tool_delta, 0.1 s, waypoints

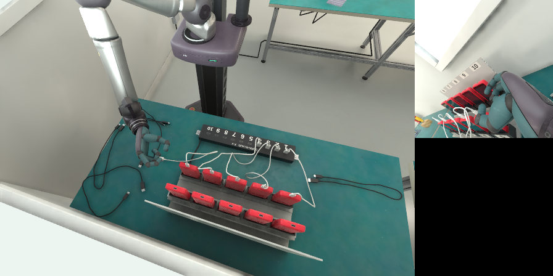R -164 564 226, 92 13 -38, -38 -2 -93, 12, tips 17 28 106, 17 67 107, 7 43 74, -10 40 66, -21 39 59. Base. Camera 754, -5 89 45, 100 6 0

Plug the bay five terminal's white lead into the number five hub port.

R506495491502481498501t500499500i500501501m500500500r500500500l500500499 B500500500
